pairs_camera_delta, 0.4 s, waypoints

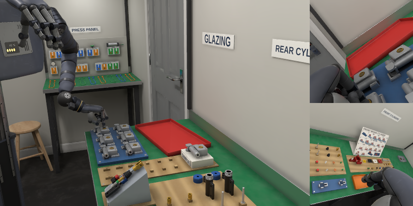R -279 -145 747, 3 96 27, 90 9 -43, 96, tips 15 -12 123, 21 106 124, 4 106 125, -13 107 122, -28 104 102. L -253 113 1515, 38 89 26, -89 43 -16, 0, tips 21 -44 80, 17 -48 125, 6 -44 74, -10 -40 66, -23 -39 60. Base. Camera 566, -3 -96 -27

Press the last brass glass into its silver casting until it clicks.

R: position x=-4 y=+2 z=-1 rotation rx=+0.1 ry=+0.1 rz=-0.2 | L: position x=+0 y=+16 z=+5 rotation rx=+0.0 ry=+0.0 rz=+0.4 thumb thumb_x=+0 thumb_y=+0 thumb_z=+0 index index_x=+0 index_y=+0 index_z=+0 middle middle_x=+0 middle_y=+0 middle_z=+0 ring ring_x=+0 ring_y=+0 ring_z=+0 little little_x=+1 little_y=+0 little_z=+0 | base forward=+0 left=+0 turn_left=+0.0
